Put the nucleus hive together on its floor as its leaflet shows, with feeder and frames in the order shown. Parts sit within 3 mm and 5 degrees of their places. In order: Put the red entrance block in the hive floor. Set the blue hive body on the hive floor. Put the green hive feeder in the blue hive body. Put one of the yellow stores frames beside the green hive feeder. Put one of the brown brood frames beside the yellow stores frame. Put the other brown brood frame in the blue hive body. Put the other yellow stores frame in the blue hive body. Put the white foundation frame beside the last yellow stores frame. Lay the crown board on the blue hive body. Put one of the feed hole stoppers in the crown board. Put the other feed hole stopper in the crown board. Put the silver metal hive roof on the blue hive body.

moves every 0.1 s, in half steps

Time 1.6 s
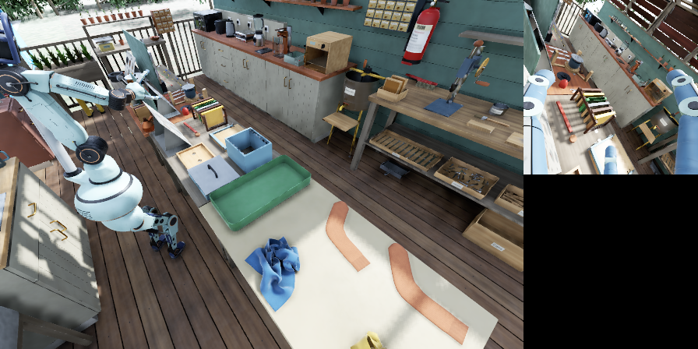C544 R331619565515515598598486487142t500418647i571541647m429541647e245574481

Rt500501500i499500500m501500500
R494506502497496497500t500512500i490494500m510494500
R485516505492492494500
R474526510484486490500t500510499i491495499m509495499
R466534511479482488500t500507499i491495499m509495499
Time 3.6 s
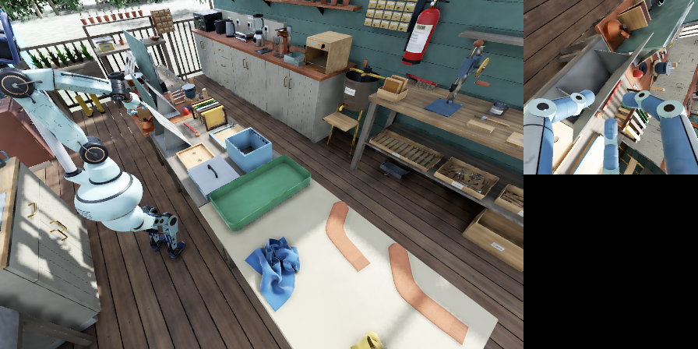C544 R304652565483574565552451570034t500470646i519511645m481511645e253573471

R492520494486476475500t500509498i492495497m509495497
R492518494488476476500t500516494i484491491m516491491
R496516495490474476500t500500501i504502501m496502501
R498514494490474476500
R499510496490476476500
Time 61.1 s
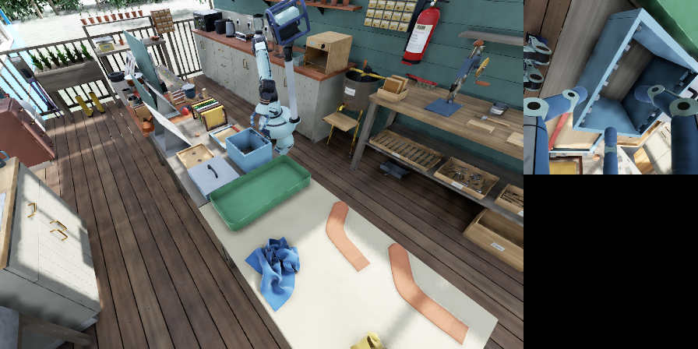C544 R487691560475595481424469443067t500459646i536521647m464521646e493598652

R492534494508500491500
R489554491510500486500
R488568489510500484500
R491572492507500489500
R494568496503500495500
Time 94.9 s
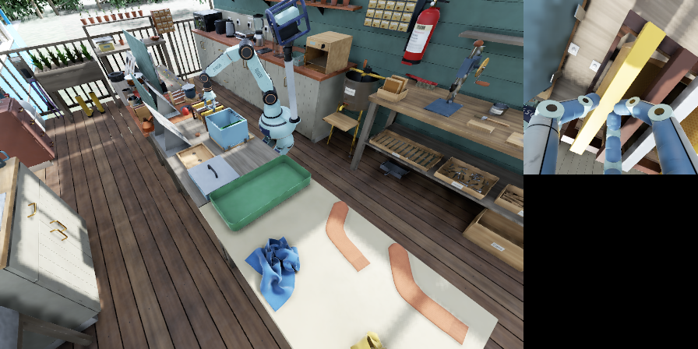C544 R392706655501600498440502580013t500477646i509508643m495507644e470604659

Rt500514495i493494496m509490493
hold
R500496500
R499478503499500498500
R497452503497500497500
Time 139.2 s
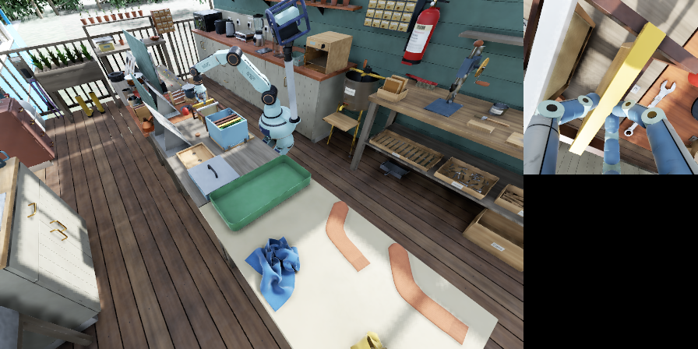C544 R367707690501600499439502580013t500476647i504507645m491507644e448616671

R501478502497500499500
R499454503495498497500t500515494i494485493m503492497
R497428503494498496500
R497408503494500496500t500516493i495485493m502493497
R499400503
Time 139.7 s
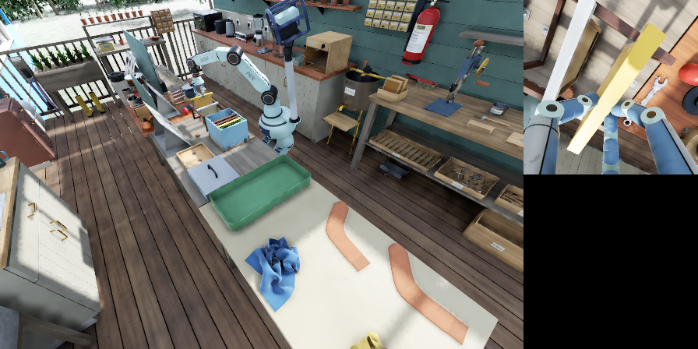C544 R367692690504600495439506579013t500475647i504506645m490506644e449615672

R501398502i497485494
R502398499
R501398497m501493498
R510402486
R522414470
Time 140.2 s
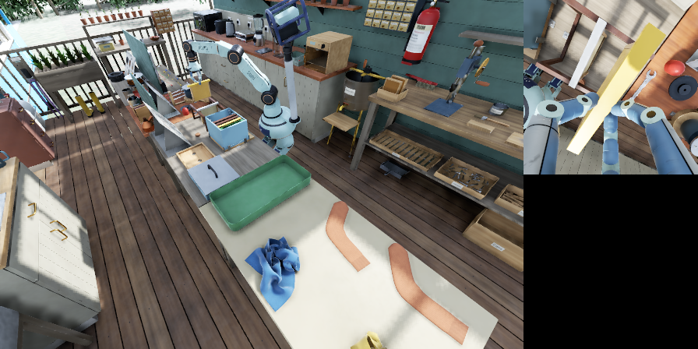C544 R368663688504600495439506579013t500475647i504505645m490506643e450614673

R539438445t500517492m500492498
R552466427
R557486417t500518492i498486495m499492499
R559494416497500499500
R559498414
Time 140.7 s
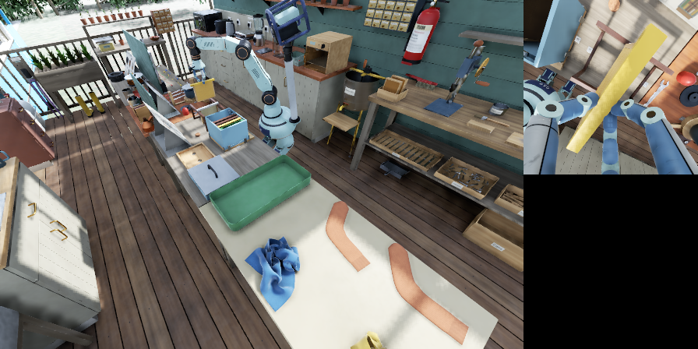C544 R380656670504600495439506579013t500475647i504505645m489505644e465605664

R559498416499502498500
R559496416499502498500
R557496417
R559496416
R559496416
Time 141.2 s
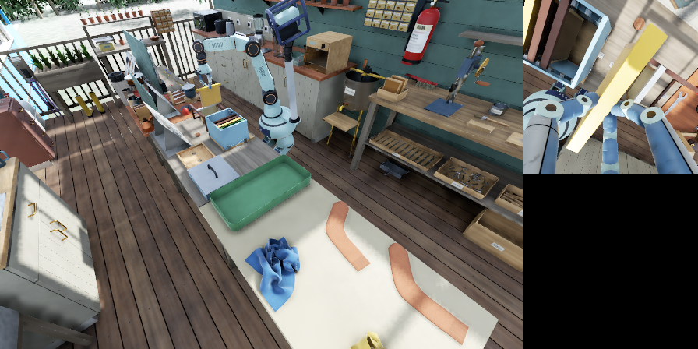C544 R397656644504600495440506580013t500475647i504505645m489505644e481600659

R557496417
R555496417497502499500
R553502424
R548508434
R530520457
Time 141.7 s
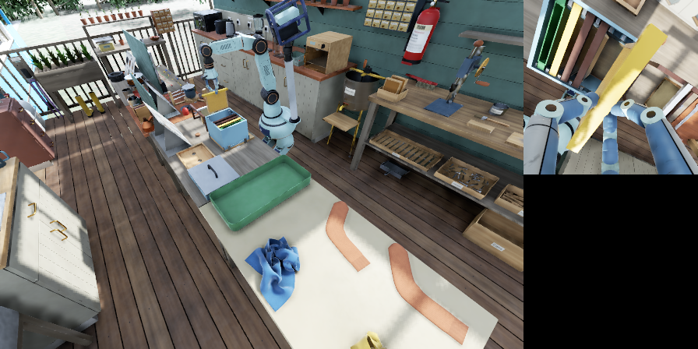C544 R410657625504600495441506580013t500475647i504505645m489505644e490597659

R512528479
R502520493
hold
hold
hold
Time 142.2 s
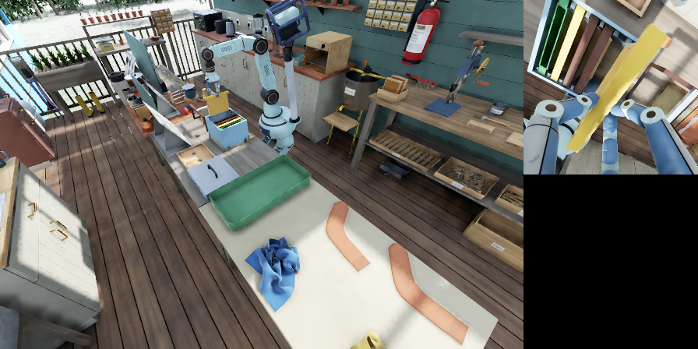C544 R412661622504600495441507580013t500475647i504505645m489505644e491597659

R499512503499496498500
R497528503501492496500
R497548503
R498564501
R500572500
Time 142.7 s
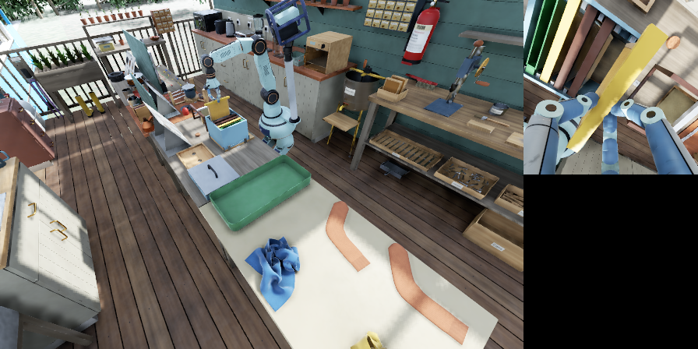C544 R412673622506600495438508578013t500475647i504505645m489505644e489598658

R500574500
R498574501
R500570500
R500556500
R500542500
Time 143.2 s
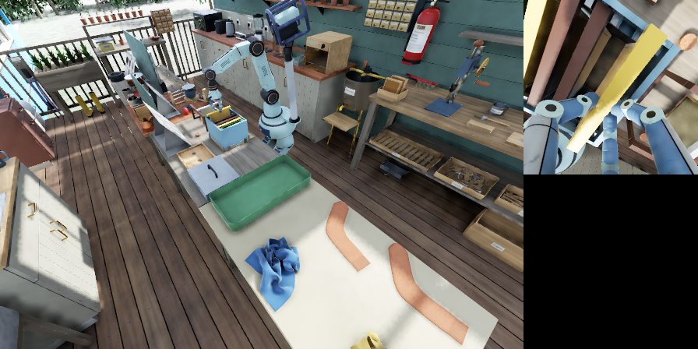C544 R411692622506600495438508578013t500475647i504505645m489505644e485599656

R501522502
hold
hold
hold
R499502498499500503500
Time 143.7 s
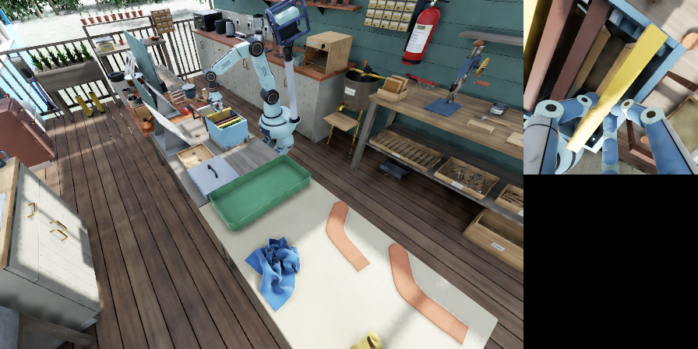C544 R411694623506600495438508578013t500475647i504505645m489505644e484599656

R499506498
R499510498
R500510500
R503506501
R505502503
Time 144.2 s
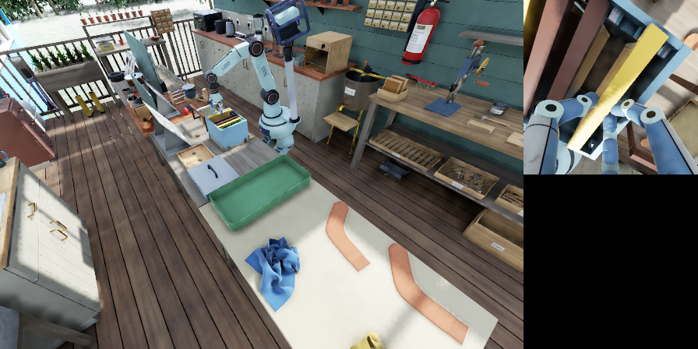C544 R412697622505600495438507578013t500475647i504505645m489505644e484599656

R505500503
R506500504
R503502503501500497500
R500502500503500497500
R497504499
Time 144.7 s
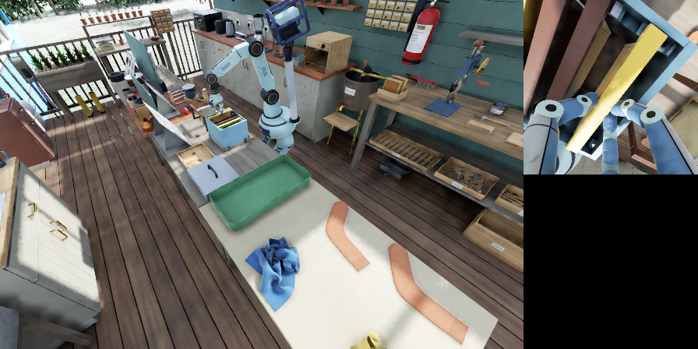C544 R412697623506600496438507578013t500475647i504505645m489505644e483599656

R497506499
hold
hold
hold
R500500500t500514494i496494497m501496498
Rt500505498i500497499m500498499
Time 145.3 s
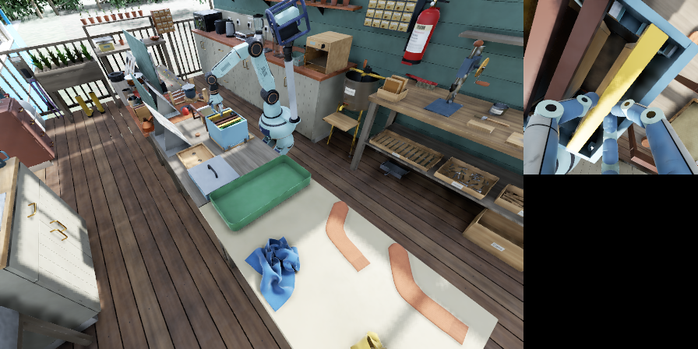C544 R412699623506600496438507578013t500475647i504506645m489505644e482600655

Rt500499500i501500500m499500500
Rt500496500i504501500m497501500
Rt500495500i505502500m495502500
Rt500493500i519508501m488507502
Rt500497499i520508501
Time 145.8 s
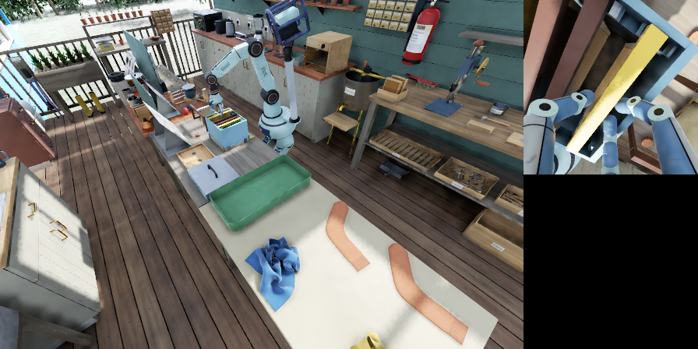C544 R412698623506600496438507578031t500467647i515510646m482509645e482600655

Rt500503499i514505501
Rt500506500i507503501m495504502
Ri504503501m496504502
Rt500502500m496505502
Rm495505502
